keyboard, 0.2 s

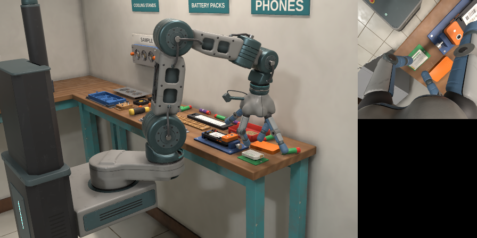R 215 475 1241, -8 99 9, 81 1 59, 37, tips 0 -28 157, 125 0 138, 0 28 157, -124 0 139. Camera 1347, -2 30 95, 100 5 0

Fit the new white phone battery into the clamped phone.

> a1 f14 w1 z3 thumb 0 -1 0 middle 0 2 -1
